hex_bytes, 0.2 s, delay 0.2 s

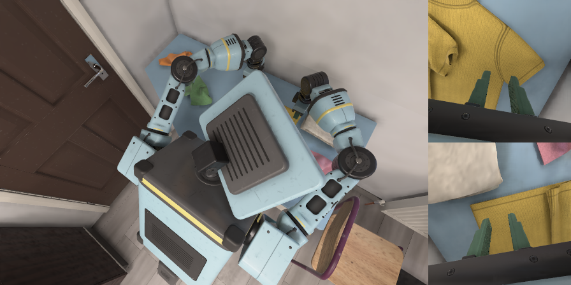R 295 832 474, 0 100 0, -59 0 -81, 28. L 104 827 665, 1 100 1, 58 -1 81, 31. Base. Camera 1746, -10 92 38, 99 10 0

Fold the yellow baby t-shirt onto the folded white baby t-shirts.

800800800800800800BE1800800800800800800B8B94F800803
